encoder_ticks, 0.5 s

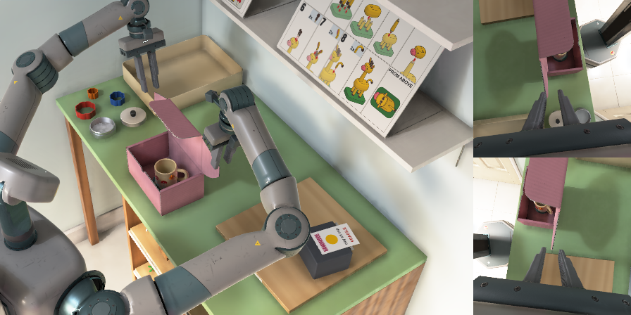R joints 99 25 -71 91 -80 100 -6, 628 -64 235, 6 22 -97, 97 -26 0, 30. L joints 103 35 -79 56 -76 109 -77, 717 308 239, -8 -25 -97, -97 26 2, 28. Torso joints 587. Base. Camera -326 -885 1497, 55 45 -70, 66 -75 4
3172,2337,1245,3079,1141,3183,1979,30,3219,2446,1152,2688,1187,3292,1170,28,587,0,0,2048

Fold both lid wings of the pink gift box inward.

3173,2337,1245,3079,1142,3183,1979,30,3232,2436,1117,2666,1179,3273,1142,31,587,0,0,2048
